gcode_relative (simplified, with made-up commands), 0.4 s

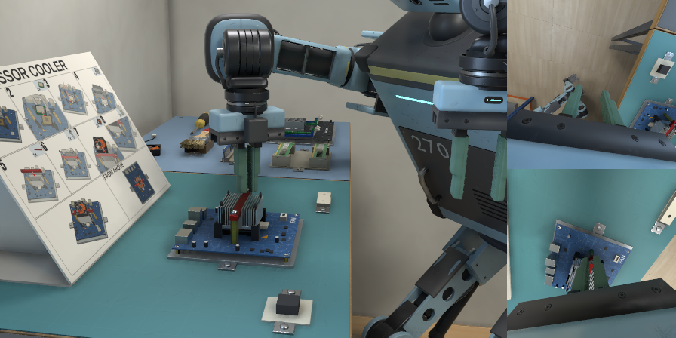R 531 -26 74, 0 1 -100, -100 6 0, 8. L 400 313 148, 0 0 -100, 81 -59 0, 34. Base. Camera 912 748 348, -43 -86 -28, -89 45 1

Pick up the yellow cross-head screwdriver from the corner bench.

T1 G91 G1 X-0.6 Y-1.6 Z4.1 A0.0 B0.0 C0.0 S22.6
